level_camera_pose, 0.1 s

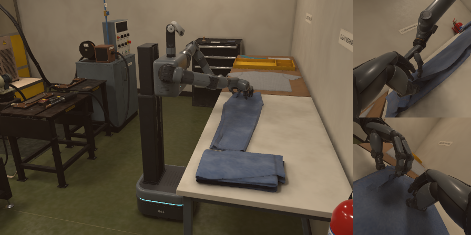R 539 744 2257, 19 92 33, 45 -38 81, 16, tips 17 31 123, 25 63 125, 6 63 124, -14 63 121. L 471 727 2312, 45 70 -55, -45 71 54, 37, tips 16 -20 124, 26 -73 125, 6 -74 124, -15 -73 121. Base. Camera 1590, -1 37 93, 100 2 0
R635686814519592533545462581016t500500500i500500500m500500500r500500500 L618682828545570445455571554037t500500500i500500500m500500500r500500500 B500500500

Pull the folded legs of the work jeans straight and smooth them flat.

R635687814518592533545462581021t499495501 L618682828545570445455571554028t501493499i500505499m500501500r500504500
